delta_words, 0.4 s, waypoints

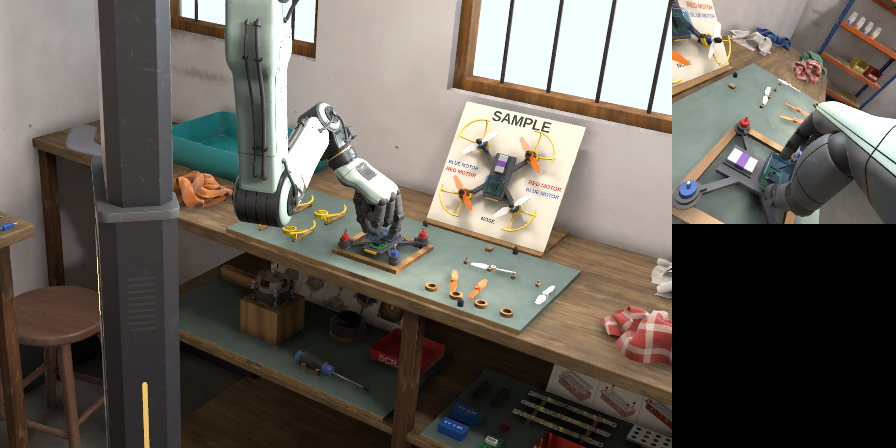R 136 762 1759, 12 99 10, 83 -5 -56, 26, tips 19 25 149, 19 86 150, 8 54 76, -14 51 68. Base. Camera 838, 2 40 92, 100 -6 0

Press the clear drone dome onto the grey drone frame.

R left 1 down 9 away 1 tipleft 1 close 15t502528493i504472492m500499501r500499501 B500500500
